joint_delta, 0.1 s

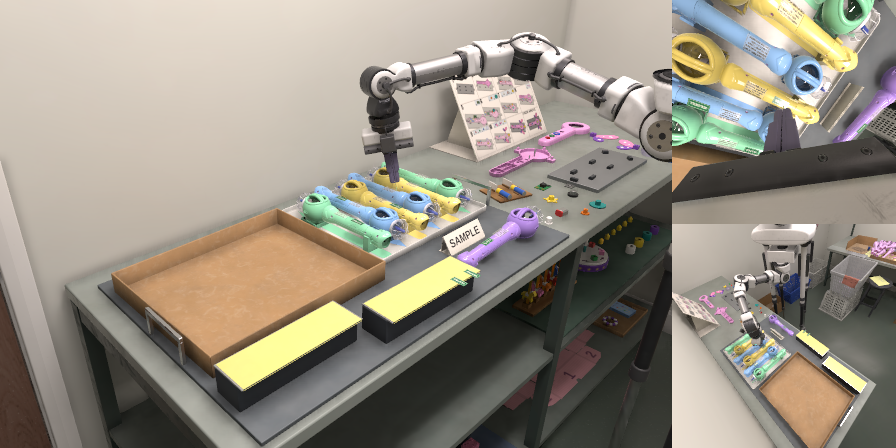R joints 39 105 -101 79 -68 93 115, 796 -10 137, -19 -4 -98, -96 -21 20, 0. Torso joints 669. Base. Camera 579 1234 663, 25 -85 -46, -96 -28 0

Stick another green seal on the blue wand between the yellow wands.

R514492480406519489616501 B500500500
